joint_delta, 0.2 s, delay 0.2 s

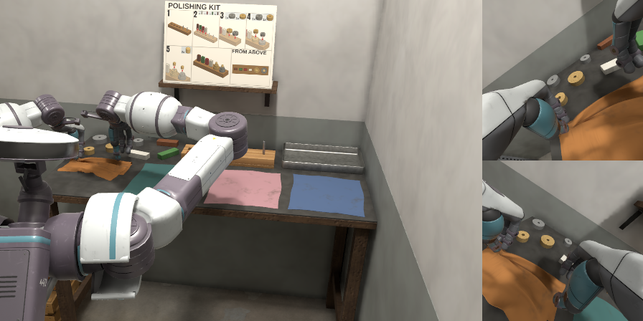R joints -33 144 85 100 67 -81 79, 870 -74 867, 0 4 -100, 98 -20 -1, 42, tips 21 27 153, 30 89 154, 6 90 154. L joints 133 37 -82 90 66 -72 44, 933 109 832, 0 1 -100, -98 19 0, 0, tips 21 -49 153, 30 -65 155, 5 -65 153. Torso joints 169. Base. Camera -730 -387 1582, 90 -8 -43, -8 -100 3

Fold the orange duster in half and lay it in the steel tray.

R488513498481483496489507t500496500i500503500m500503500 L499500500499500501500500t502478491i499515493m500503498 T501 B500500500
